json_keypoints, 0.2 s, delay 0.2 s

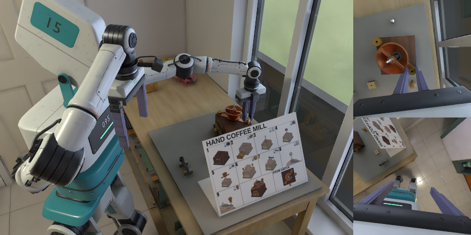R 294 -82 484, 0 0 -100, 0 -100 0, 128. L 581 518 125, 0 0 -100, 80 60 0, 22. Base. Camera 615 -675 1001, -25 76 -60, 96 28 -4
{"right": {"points": [294.1, -82.6, 603.5, 294.1, -8.5, 483.6, 294.0, -156.5, 483.5]}, "left": {"points": [580.7, 518.5, 245.1, 597.7, 530.9, 125.1, 563.6, 505.6, 125.2]}, "base": [0.0, 0.0, 0.000]}

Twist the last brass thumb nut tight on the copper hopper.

{"right": {"points": [293.8, -82.9, 603.6, 293.8, -8.8, 483.7, 293.7, -156.8, 483.6]}, "left": {"points": [579.8, 516.9, 246.1, 597.1, 512.3, 126.1, 562.6, 521.2, 126.1]}}
